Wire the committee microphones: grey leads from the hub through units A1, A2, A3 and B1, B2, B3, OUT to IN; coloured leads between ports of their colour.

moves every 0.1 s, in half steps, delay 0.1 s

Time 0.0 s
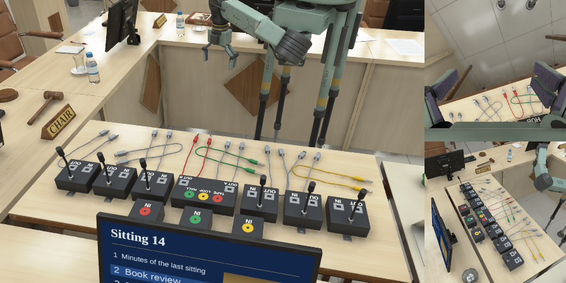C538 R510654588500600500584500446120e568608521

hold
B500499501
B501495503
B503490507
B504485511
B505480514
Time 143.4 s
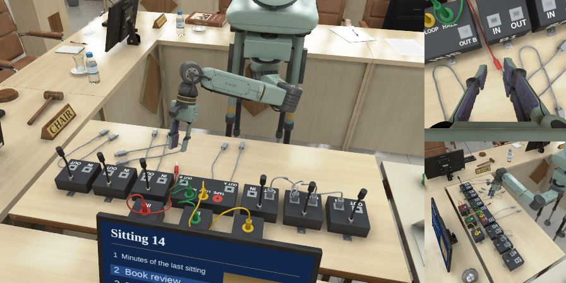C538 R475681483483593468411499545030e569654520

R534500499 B503483500
R534500499 B503483500
R532500499 B503483500
R534500501 B503483500
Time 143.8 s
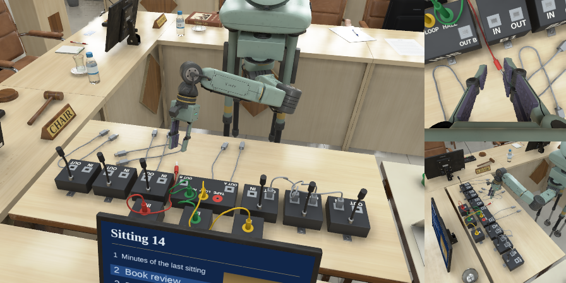C538 R475681483483593468411499545030e568656520

R534500501 B503483500
R532502501 B503484500
R530500499 B503485500
R530500499 B503485500
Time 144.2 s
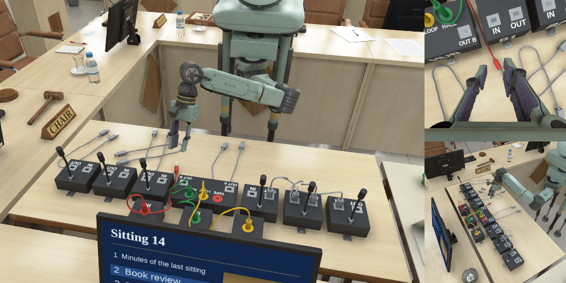C538 R475681484483593468411499545030e567657522

R528500500 B503486500
R528500502 B503486500
R526500502 B503487500
R526500500 B502488500
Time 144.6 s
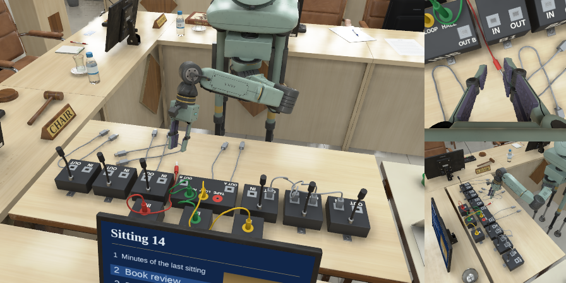C538 R475681484483593468411499545030e567657523

R522500500 B502489500
R522498500 B502489500
R520500498 B502489500
R518500498 B502490500
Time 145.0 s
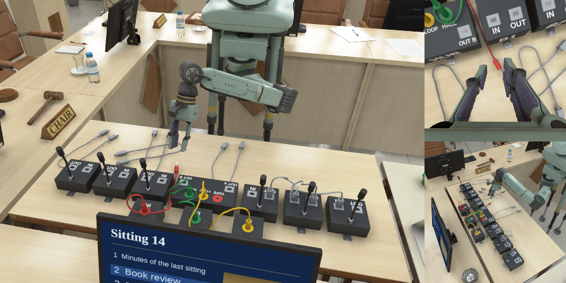C538 R475681484483593468411499545030e566658524

R516500501 B502492501
R514500501 B502493500
R514500501 B501493500
R510500501 B501494500
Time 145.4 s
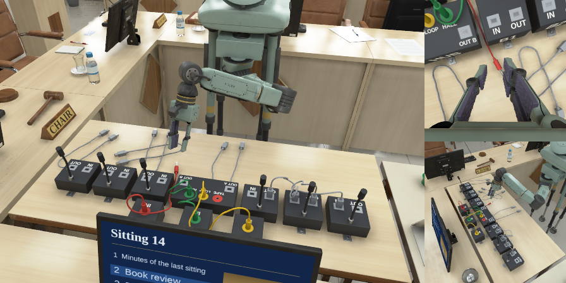C538 R475681483483593468411499545030e565659525

R510500501 B501495500
R508500499 B501497500
R506500499 B500497500
hold
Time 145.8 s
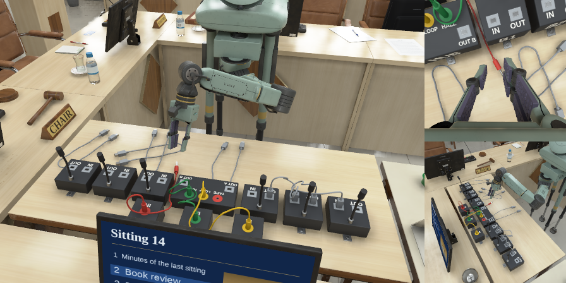C538 R475681484483593468411500545030e565659526

hold
hold
hold
R500504498504496498500
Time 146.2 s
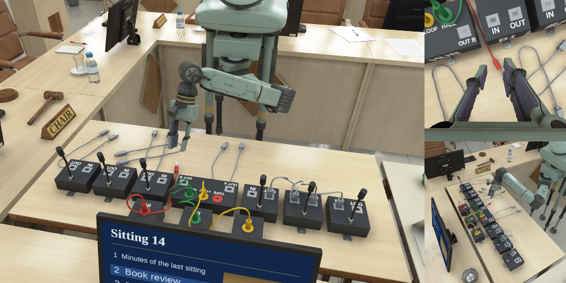C538 R475681484483593468411499545030e565659526

R498510496508490497500
R497516492512484495500e482478498
R497518492513478493500e478462502
R497518490515476493500e474472498
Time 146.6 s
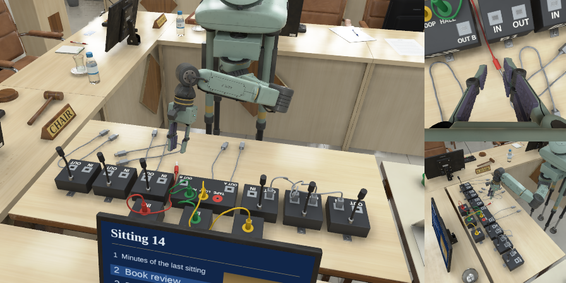C538 R474684482490596474406500535030e561654526

R495520490518476494500
R497522490518476496500
R495520490518476496500
R495522490518476496500
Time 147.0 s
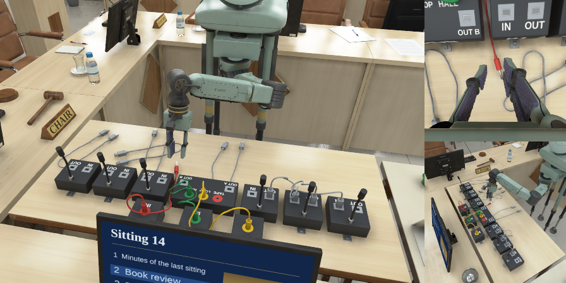C538 R474688481496599485402499520030e554654523

R495522490518476496500
R497524490520476498500e475498494
R495528490520478500500e478492496
R495542494518484500500
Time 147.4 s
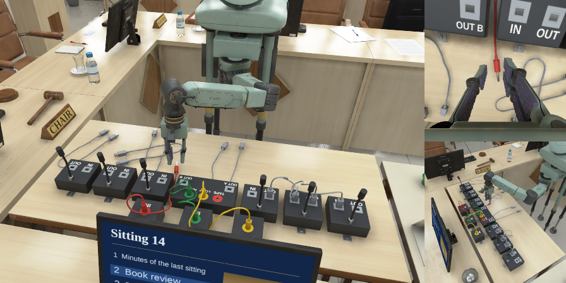C538 R473693478500600499400500501030e548654522

R500554498516492501500
R500550500514496501500
R500536500508498499471
R500520500504500500500
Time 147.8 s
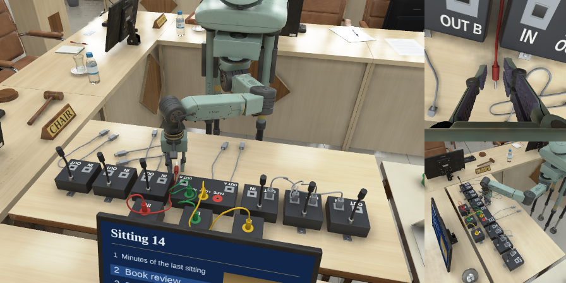C538 R472703478499599511400500495030e547659520

R500510500
hold
hold
hold
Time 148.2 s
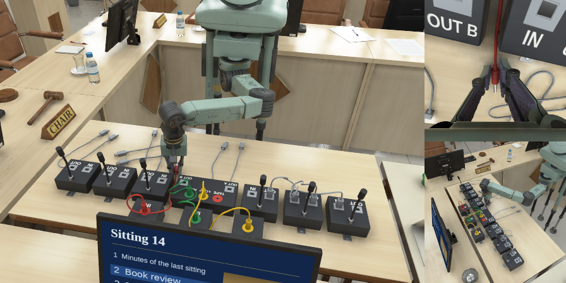C538 R472705478499599512400500495014e547660520

hold
hold
R502486500492502499500
R502466498484504499500
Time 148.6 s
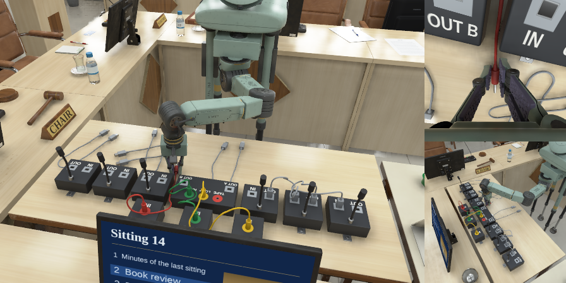C538 R472705478499599511400500496014e547659520

R502444498478504500500
R502436498472506500500
R510442499468506499500
R516450499464504499500
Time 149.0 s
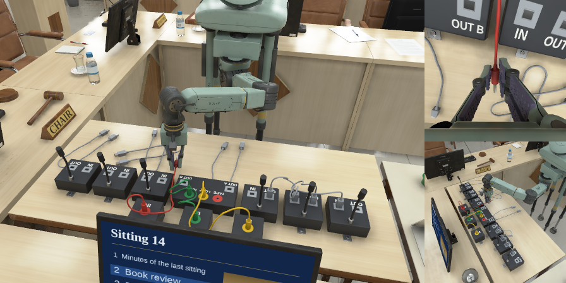C538 R473693478500600493400500499013e552650524

R524468496464502499500
R530478495464502501500
R532484497464500501500
R530486499464500501500e550504522
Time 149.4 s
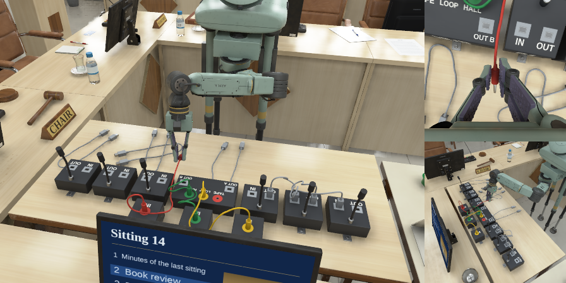C538 R478686477499594466400500501013e563645530

R532486499464500499500e550520516
R534488497464500499500e550516520
R534486495462502499500
R534484495462502501500
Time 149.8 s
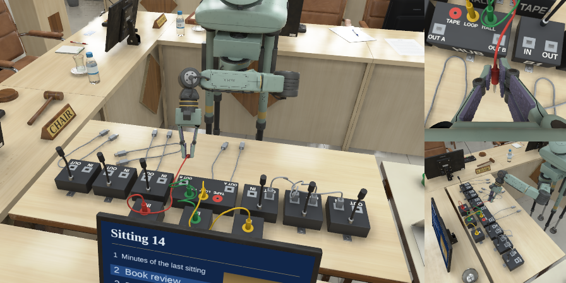C538 R485683476499581442400500501013e573647535

R535484491464504501500
R535486487464506501500
R536486479464510501500
R540484472466512503500
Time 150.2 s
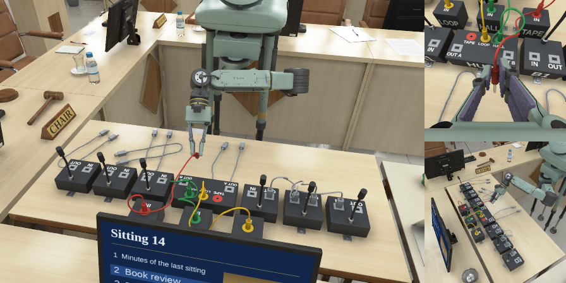C538 R492680474496562422400500505013e585649542

R543484464468516505500
R544484454470520505500
R545486442474526504500
R544488434478530504500
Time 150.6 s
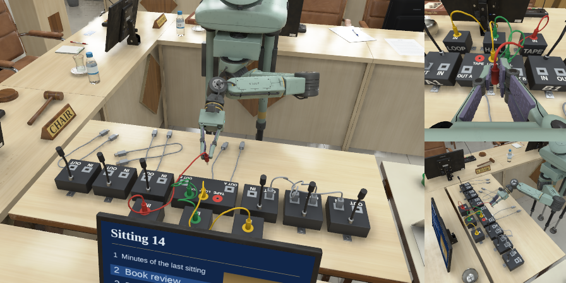C538 R503676464481541411402500521013e598660552

R542492426480532506500e542556543
R538496424483530508500e529544532
R526508427483524508500
R510522435481518508500
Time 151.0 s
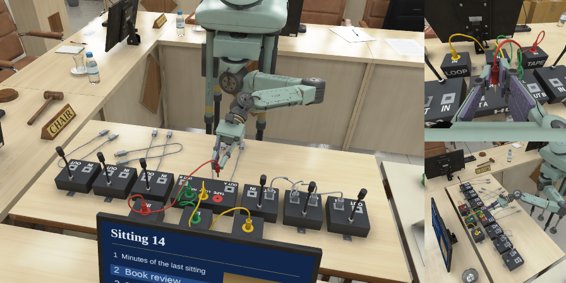C538 R510675450462529412408500539013e604671558

R495532448483510508500
R491530465489504507500
R490518483494500505500
hold
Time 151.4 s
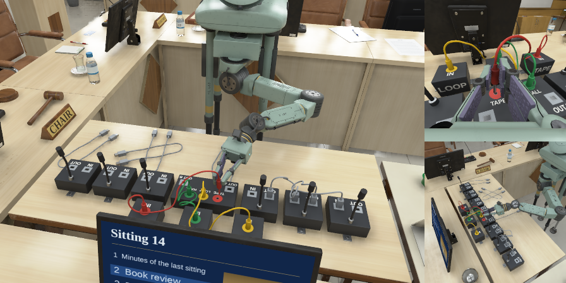C538 R510681440455518412411500546013e602684554

hold
hold
hold
R500498500
Re502496500
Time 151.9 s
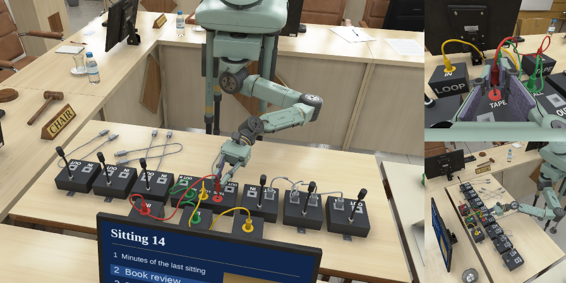C538 R509681440456517412411500545013e602685554

hold
Re502500498
R500498500e502504498
Re498506500
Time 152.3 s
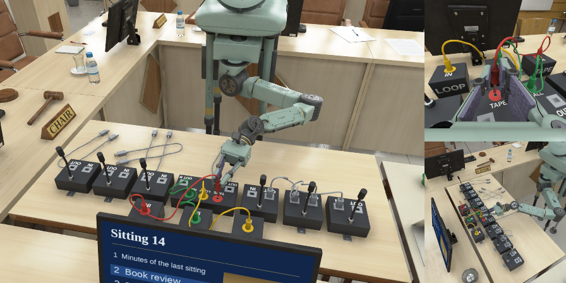C538 R509681440456518412411500545013e602685554

R500500500
hold
hold
hold
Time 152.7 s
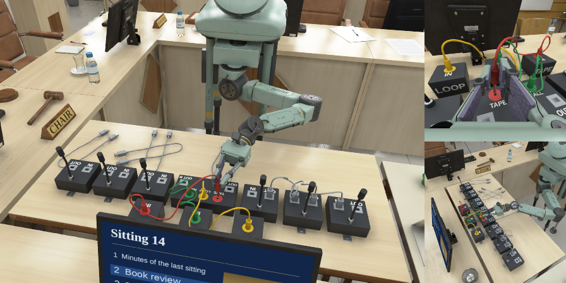C538 R509681440456517412411500545013e602685554

hold
hold
hold
Re503476506
Re501448508
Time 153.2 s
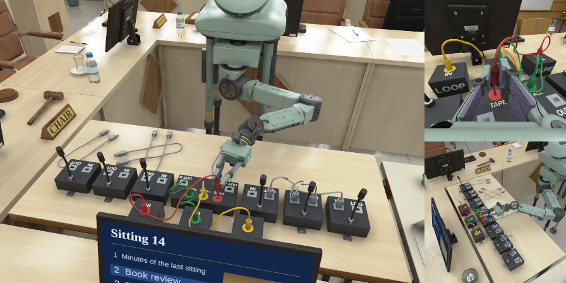C538 R509681440455517412411500545013e602683554

Re501442510
Re497442508
hold
Re498484502
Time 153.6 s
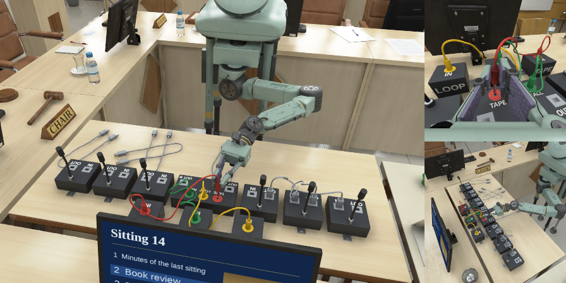C538 R509681440456517412411500545013e602673556

hold
hold
hold
R500502500498500502500
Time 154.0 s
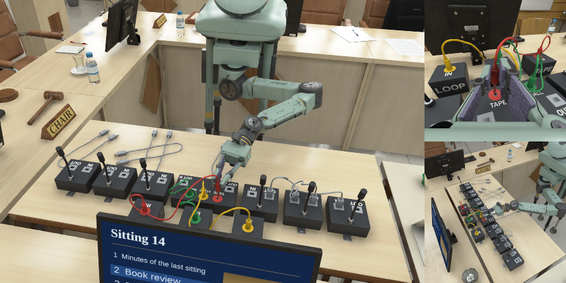C538 R509681440456518412411500545013e602672556

R498506500497500506500
R500510500495500507500e506560495
R500512500e506558497
R500510500
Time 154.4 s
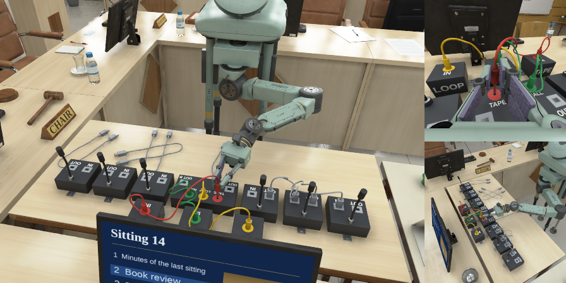C538 R509683440455514412411498545013e603682556

R498510500
R500512500
R500514500e500526498
R500512500e500530498
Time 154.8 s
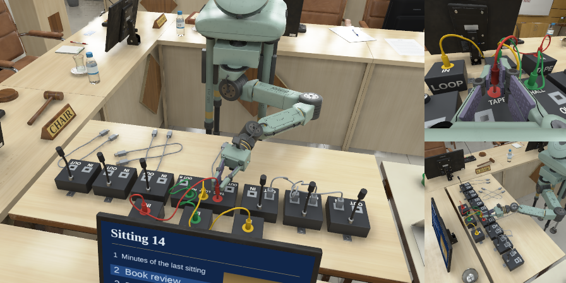C538 R509686440455514412411498545013e603686555

R500510500e500528498
R500514500e498524498
R500516500
R500516500
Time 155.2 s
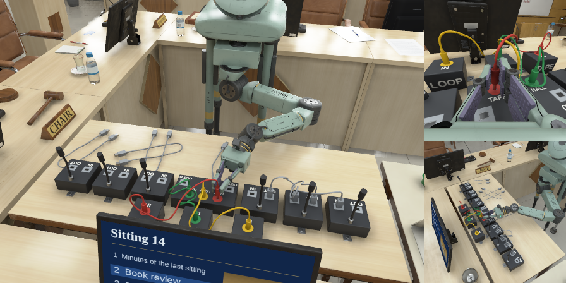C538 R509687440455513412411498545013e603691555

R500518498
R500518498
R500522498
R500524498e498520500
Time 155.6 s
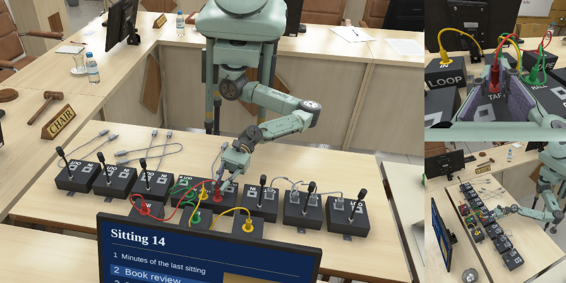C538 R509688440455512412411498545013e603694555

R500524496e496518496
R500524496506500497500e498512498
R500524496508500497500
R500524496
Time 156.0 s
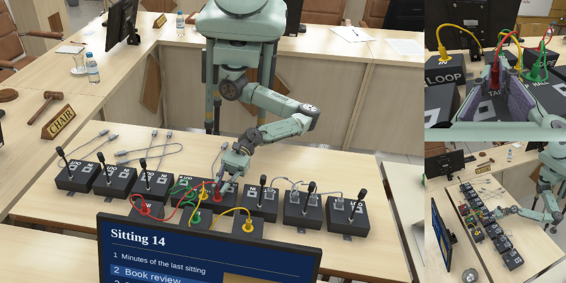C538 R509691440455513412411498545013e602698555

R498528496508500497500
R498530496
R498536496510500495500
R497540494
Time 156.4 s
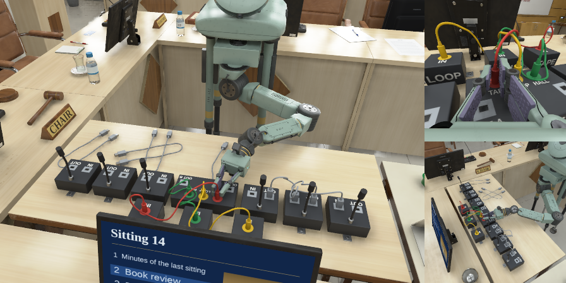C538 R509691440455513412411498545013e602698555

R500504496500500500500
hold
R500502498
hold
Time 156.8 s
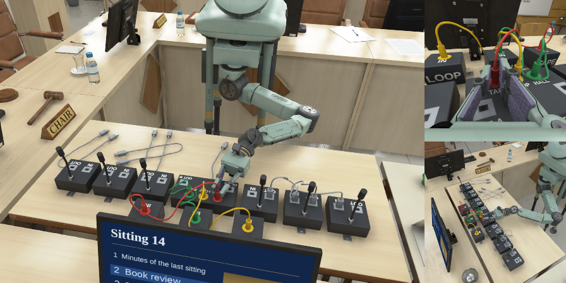C538 R509691440455513412411498545013e602699555

hold
hold
R500504498
R500506498
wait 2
R500500498
R500494498502500500516
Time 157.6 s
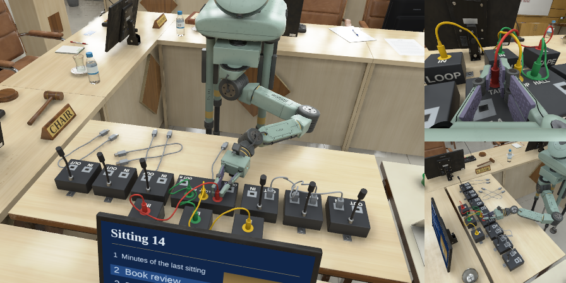C538 R509691440455513412411498546013e602699555

hold
R500496498
R500502500
R500502504
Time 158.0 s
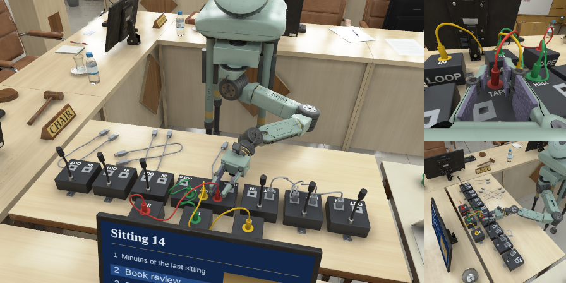C538 R509691440455513412411498546030e602698555

R510496519e511486515
R519490536502500498500e525476534
R529480558508500495500e537452553
R534470569512500495500
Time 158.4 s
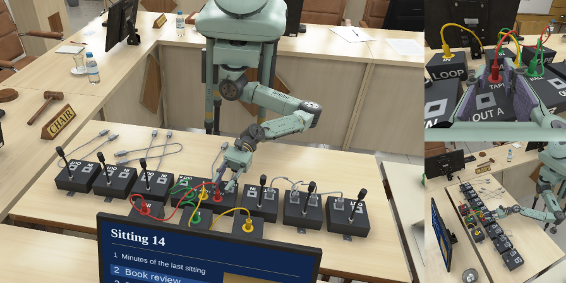C538 R513688447455516412411498545030e607693561

R536460571519500490500e531364574
R534456567529502485500e511308583
R527460560535500483500e487310575
R520474548535500483500e476376548
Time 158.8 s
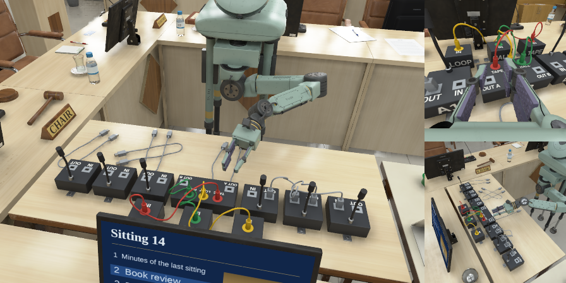C538 R520680462458536417411498545030e610660578

R513486539534500481500e483442518
R507494534535502483500e493494487
R505498532535502483500e495514468
R505502532537500483500e491512461
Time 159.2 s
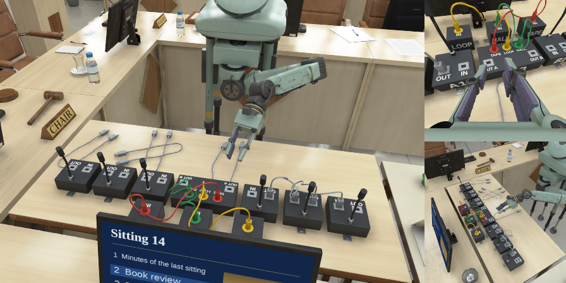C538 R523678471465563431411499545030e607655577

R505502532536500481500e482498457
R505500532534500481500e480496458
R507500532535500483500e478496456
R507500532537500483500e476496454
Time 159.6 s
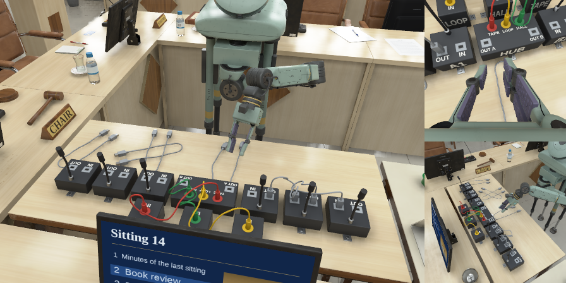C538 R525678478474583450410498544030e604655569

R507500534537500483500e472492454
R507500538536500481500e470494452
R507502539534498481500e468486461
R508502541535496483500
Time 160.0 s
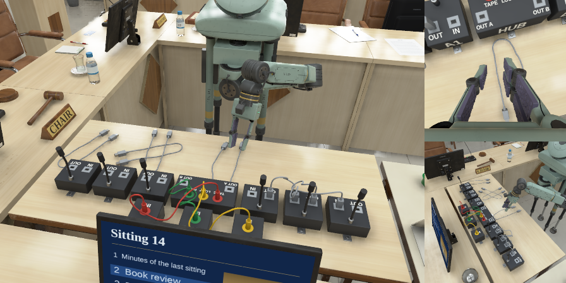C538 R526679485484594470410499544030e598653560

R510502547535496483500
R513502553535494483500
R514506567535490485500
R517508581533486485500
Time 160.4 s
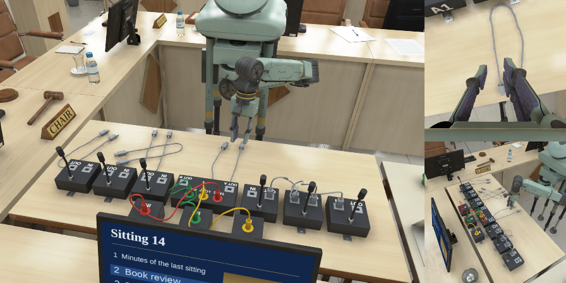C538 R528679497497600495408499539030e593647559

R520510589525482490500
R518510587518482494500
R514510573512484495500e523508528
R511508551508488497500e518512519
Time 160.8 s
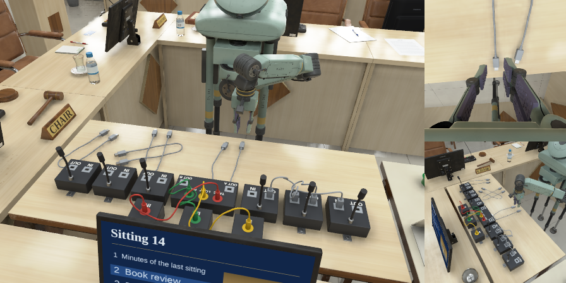C538 R532681515503600508404500527030e597645566

R504504526e509506509
R501500508502498500500
R500500500
hold
